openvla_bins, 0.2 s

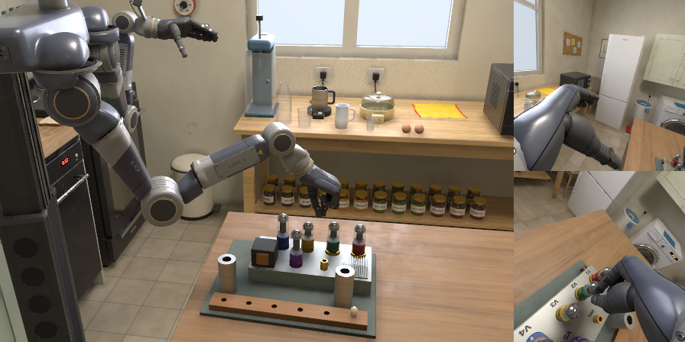R 163 102 1260, 1 91 42, 99 -6 10, 0, tips 13 39 125, 17 50 125, 7 44 71, -10 40 63, -21 39 57. L -171 -379 1500, 68 69 -23, -72 60 -35, 96, tips 15 12 123, 21 -106 124, 4 -106 125, -13 -107 122, -28 -104 102. Base. Camera 797, -2 -91 -42

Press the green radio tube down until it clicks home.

145 133 126 128 128 128 0 128 129 128 128 127 127 128 128 128 128 128 129 128 128 128 128 128 128 128 128 128 255 128 128 128 128 128 128 128 128 128 128 128 128 128 128 128 128 128 128
